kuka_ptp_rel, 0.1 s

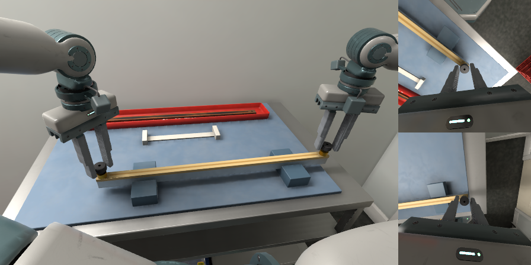R joints 104 43 -89 120 105 -94 -91, 499 -183 99, 0 0 -100, -19 -98 0, 35. L joints -20 122 19 124 114 -71 94, 444 408 97, 0 0 -100, -79 61 0, 34. Torso joints 569. Base. Camera 35 223 479, 81 -9 -58, -8 -100 3

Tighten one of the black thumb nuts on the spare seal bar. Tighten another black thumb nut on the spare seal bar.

R: PTP_REL {A1 -1.00, A2 0.27, A3 1.31, A4 0.38, A5 -0.61, A6 -0.57, A7 -11.61}
L: PTP_REL {A1 0.76, A2 1.78, A3 -1.97, A4 0.30, A5 0.52, A6 2.10, A7 11.38}
